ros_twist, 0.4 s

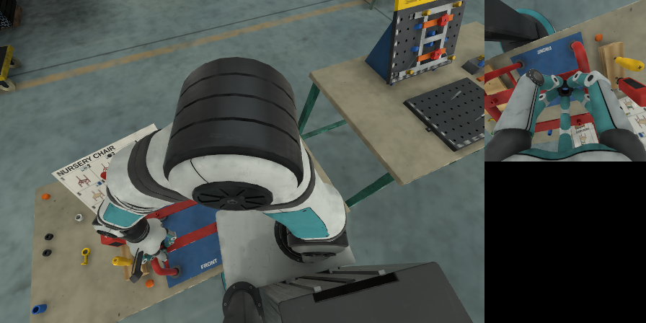R 126 410 288, -14 -3 -99, 87 48 -14, 23, tips 0 -20 144, 18 -6 144, 11 16 144, -12 16 144, -18 -7 144. Base. Head -12 62. Camera 3 176 989, 46 -10 -88, -21 -98 0

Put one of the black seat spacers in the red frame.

twist: {linear: {x: 0.000, y: -0.002, z: -0.039}, angular: {x: -0.02, y: 0.09, z: 0.00}}
gripper: {position: 0.008}
thumb: {thumb_x: 0.000, thumb_y: 0.000, thumb_z: 0.000}
index: {index_x: 0.000, index_y: 0.000, index_z: 0.000}
middle: {middle_x: 0.000, middle_y: 0.000, middle_z: 0.000}
ring: {ring_x: 0.000, ring_y: 0.000, ring_z: 0.000}
little: {little_x: 0.000, little_y: 0.000, little_z: 0.000}
cmd_vel: {linear: {x: 0.000, y: 0.000}, angular: {z: 0.000}}
head: {pan: 0.00, tilt: 0.00}
